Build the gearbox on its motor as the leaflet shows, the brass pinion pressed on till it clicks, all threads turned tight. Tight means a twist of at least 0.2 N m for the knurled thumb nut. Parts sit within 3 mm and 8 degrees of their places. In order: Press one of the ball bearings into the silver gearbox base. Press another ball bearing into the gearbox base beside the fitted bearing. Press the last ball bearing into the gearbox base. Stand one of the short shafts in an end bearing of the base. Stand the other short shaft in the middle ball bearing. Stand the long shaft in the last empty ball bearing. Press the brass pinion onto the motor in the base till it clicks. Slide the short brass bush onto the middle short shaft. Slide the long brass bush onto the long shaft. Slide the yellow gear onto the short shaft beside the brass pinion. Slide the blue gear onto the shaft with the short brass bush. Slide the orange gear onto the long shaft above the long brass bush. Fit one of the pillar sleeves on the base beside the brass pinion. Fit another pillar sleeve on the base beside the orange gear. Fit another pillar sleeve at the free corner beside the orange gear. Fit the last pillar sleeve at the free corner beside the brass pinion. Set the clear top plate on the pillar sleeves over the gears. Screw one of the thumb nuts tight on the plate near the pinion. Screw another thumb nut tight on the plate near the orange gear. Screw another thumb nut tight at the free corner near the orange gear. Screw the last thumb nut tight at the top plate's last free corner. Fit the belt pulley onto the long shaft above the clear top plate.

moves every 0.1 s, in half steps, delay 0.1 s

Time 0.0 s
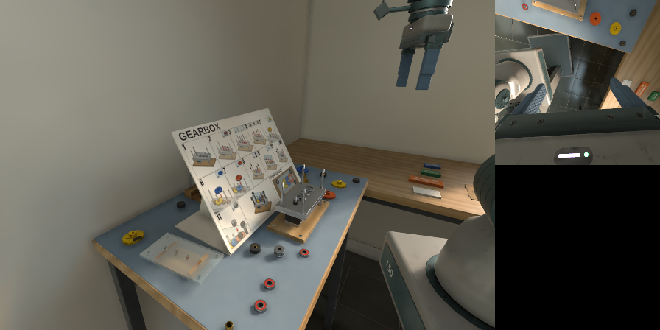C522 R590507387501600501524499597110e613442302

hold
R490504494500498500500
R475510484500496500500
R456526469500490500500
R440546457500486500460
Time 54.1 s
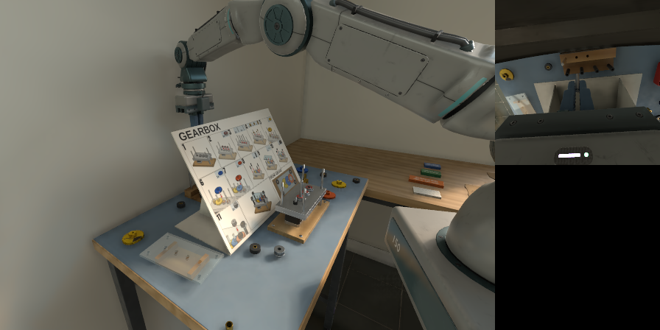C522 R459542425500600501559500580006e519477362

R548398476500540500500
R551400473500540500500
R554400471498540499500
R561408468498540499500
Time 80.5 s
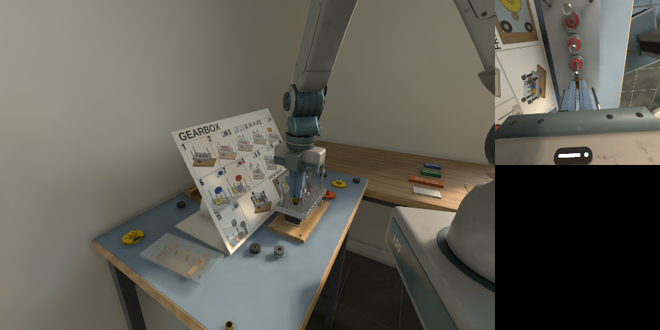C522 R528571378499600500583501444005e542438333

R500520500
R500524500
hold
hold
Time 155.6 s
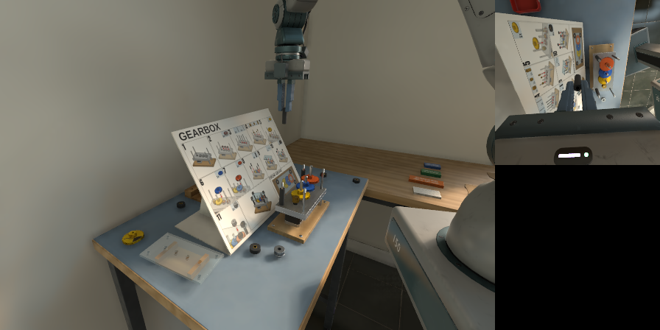C522 R526525415500600500583501444012e551435337

R580570454
R577568454
R571566455
R556556465
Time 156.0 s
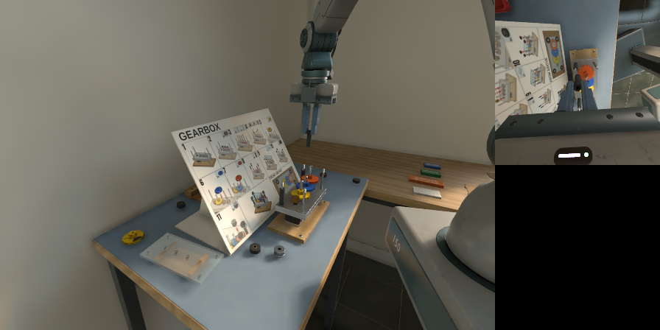C522 R542539406500600500583500444012e557432334

R538542477
R519526489
R508512495
R504504498
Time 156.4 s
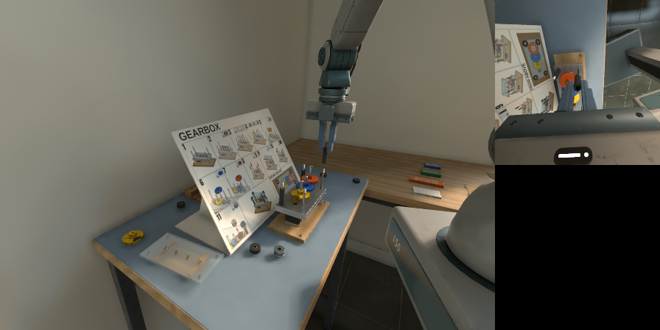C522 R551549400500600500583500444012e559431335

hold
hold
hold
R497500501
R495502497
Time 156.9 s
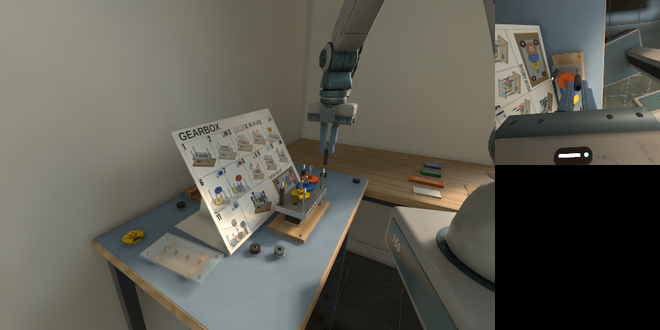C522 R552549400500600500583500444012e559431335

R494506494
R494508491
R496508495
R497508498
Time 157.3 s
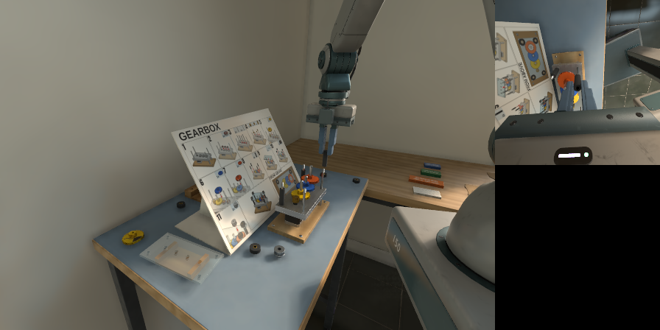C522 R551550399500600500583500444012e558431335

R498510499
R500510500
R502510501496500502500
R502510504495500504500
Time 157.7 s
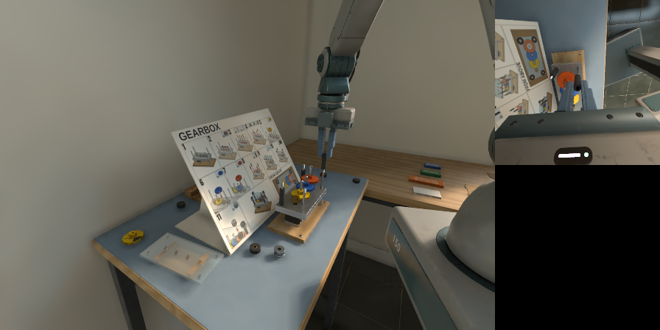C522 R550552399500600500583500444012e557432336

R502510504495500504500
R502508504496500502500
R501508503
R499508502
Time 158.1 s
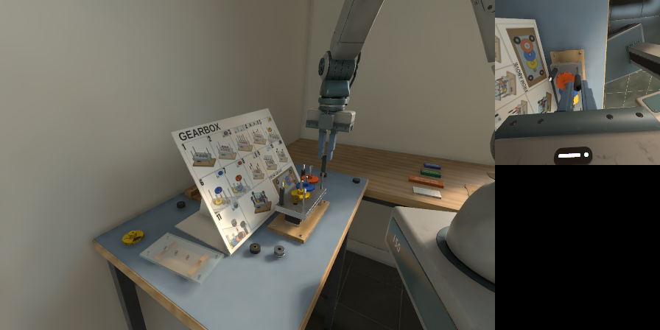C522 R551554399497600496583500444012e557433339

R500508500503500499500
R500506500504500498500
hold
hold
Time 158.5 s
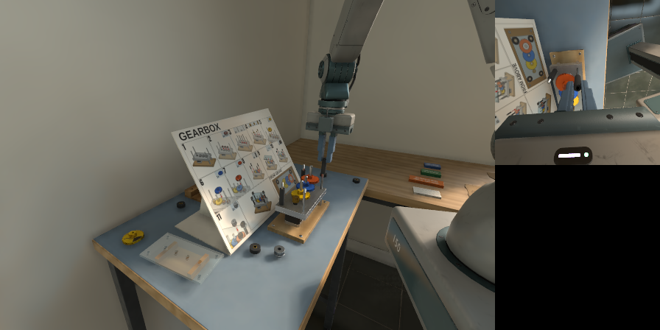C522 R551555399498600497583500444012e556434340

hold
R500516500504500498500
R499534497507500497500
R499550497
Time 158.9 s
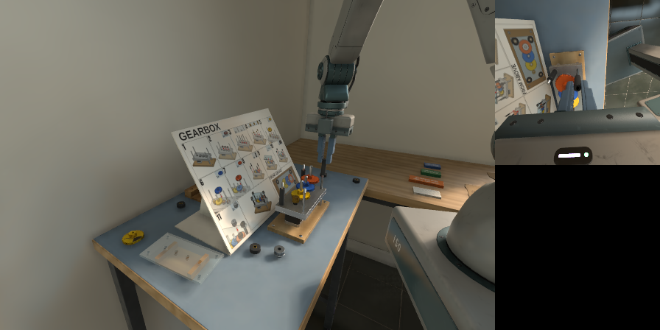C522 R551557399499600499583500444012e555434340

R498552499
R500542500
R500528500
R500514500
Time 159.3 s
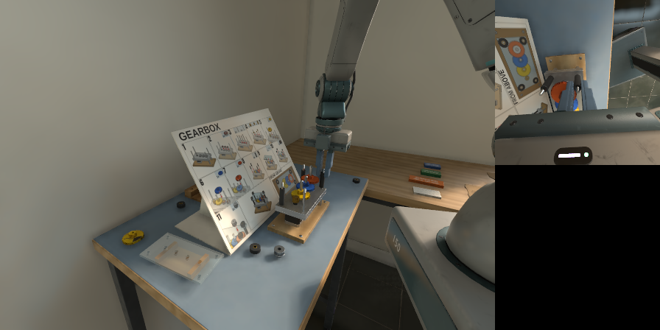C522 R550567399500600500583500444012e551438345

hold
hold
R500500500501500498510
hold
hold
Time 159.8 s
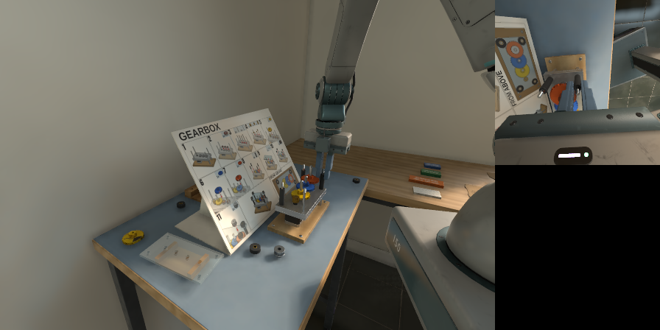C522 R550568399500600500583500444021e551438346

hold
R500488500
R500468500
R490444505499500502509
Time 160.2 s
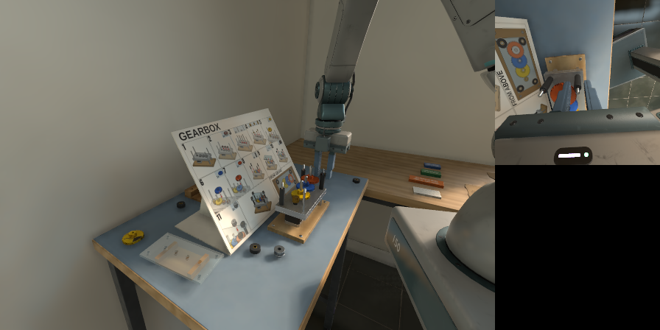C522 R550566399500600501583500444022e551438345

R474422512
R453414522
R436416530
R426422538
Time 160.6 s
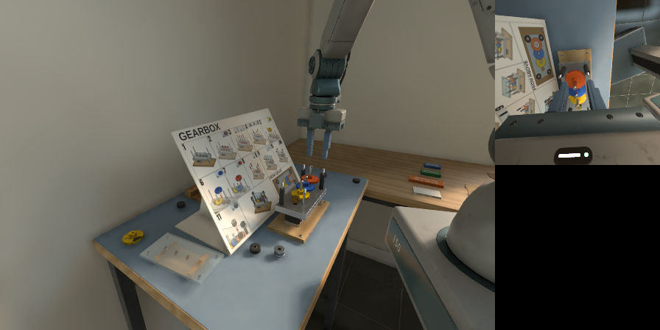C522 R544551402499600500583501444031e554434337

R422426540e473508490
R419428541
R415430540
R414434542
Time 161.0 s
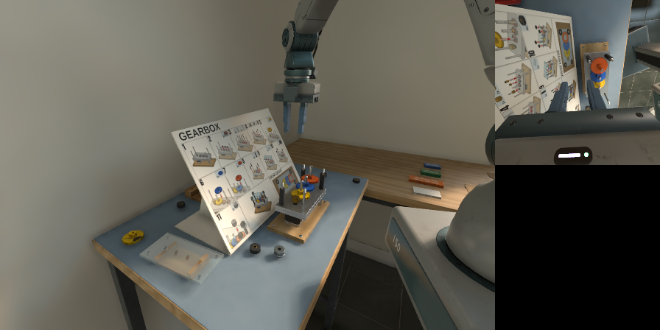C522 R528535410500600500583500444031e550435335

R413440544
R408446543
R404452546
R403464547
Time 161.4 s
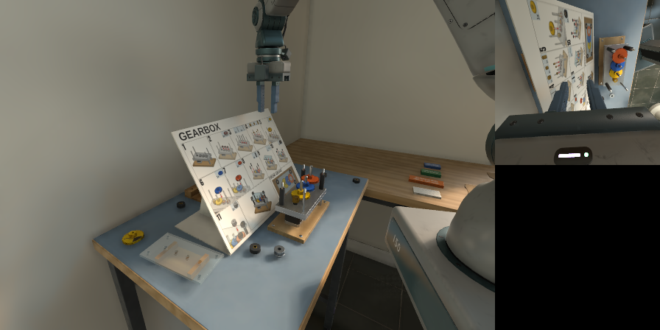C522 R509523418500600500583500444031e542440339

R399476550
R395492549
R395506549
R404530543500498500500
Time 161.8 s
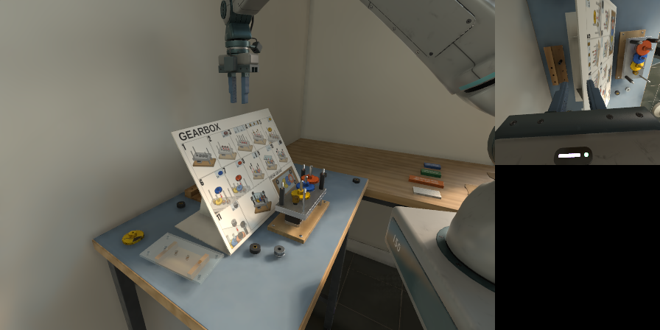C522 R488519428500600500583500444031e531452349

R415558536
R438584522
R467602507
R489610498
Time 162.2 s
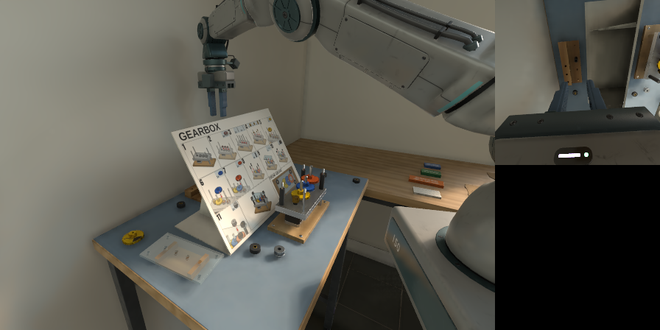C522 R473532434501600500583499445031e523471361

R499614494
R499614497
R500610500
R502598501
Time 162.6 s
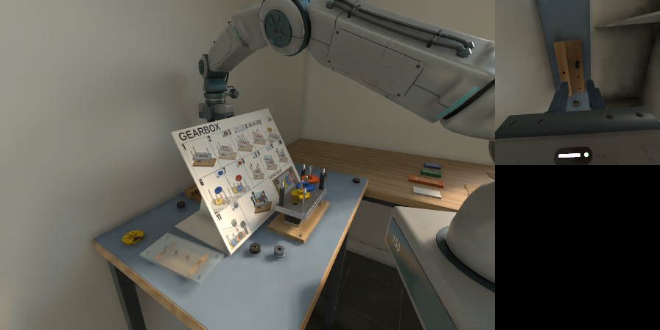C522 R472555433500600500583500445031e519476361

R502584501
R500566500
R500552500
R500534500
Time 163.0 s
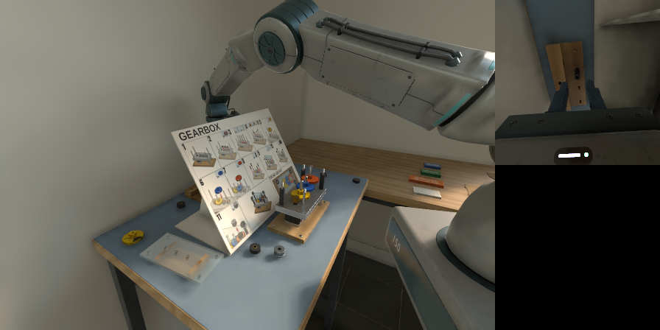C522 R472571433500600500583500445031e517484363

R502520501
R500506500e493506496
hold
hold
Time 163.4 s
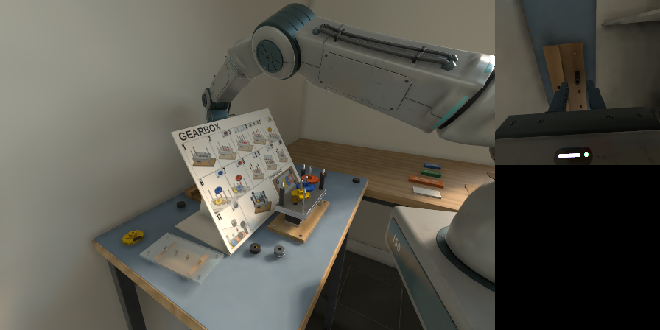C522 R473575434500600500583500445031e516486363

R500500500500502500500
R502500501
hold
R500506500
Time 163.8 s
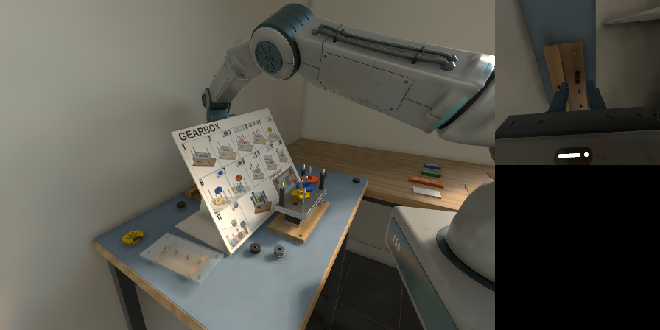C522 R473575433500600500583500444031e515486363

R498516499
R499526497
R499530497
R498526499
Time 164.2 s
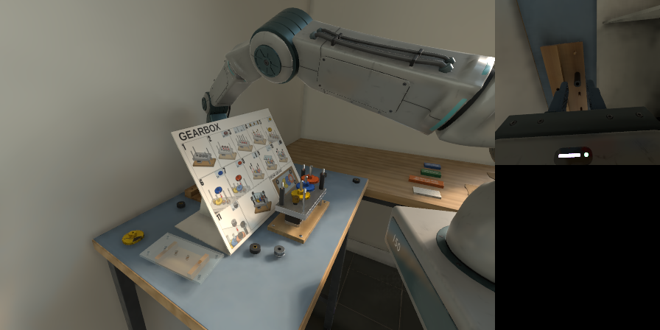C522 R473579433500600500583500444031e515488363

R500518500
R500510500
hold
hold
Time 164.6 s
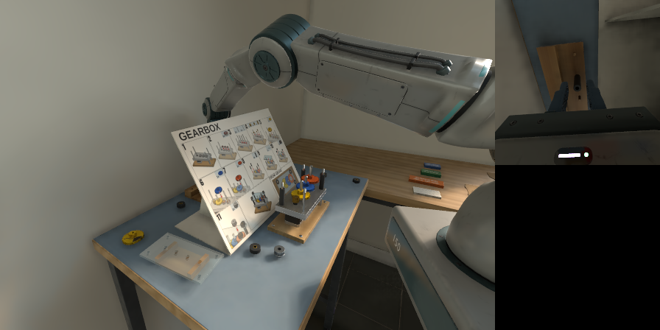C522 R472582433500600500583500444031e514490364

R500500500500500500469
hold
hold
hold
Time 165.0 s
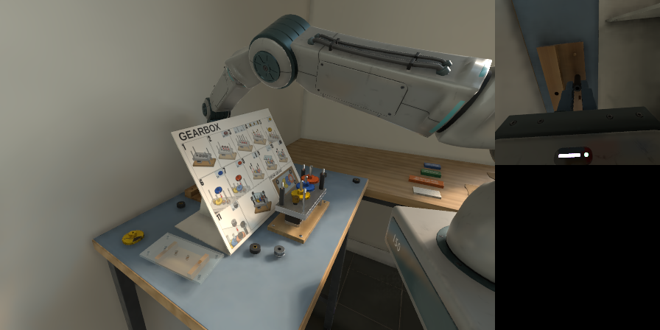C522 R472582433500600500583500444012e514490364

R500496500
R500478500
R500456500
R500438500
R500426500
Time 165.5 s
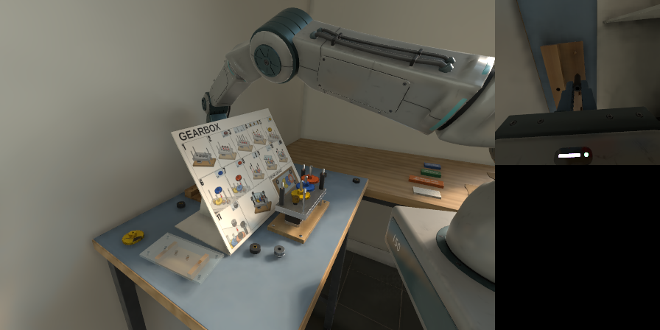C522 R472577433500600500583500444012e515488363

R500410500
R500394500
R501386498
R502384494
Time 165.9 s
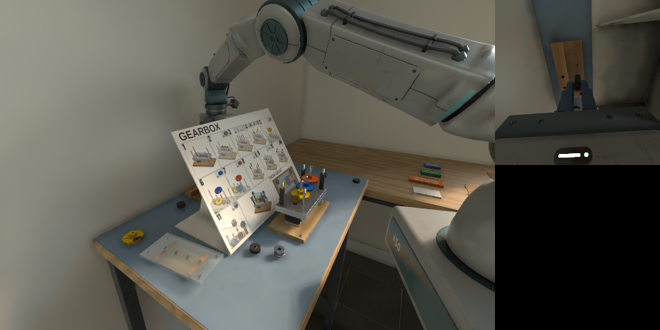C522 R472557433500600500583500444012e517479361

R504384486
R505384477
R509386470
R513388465
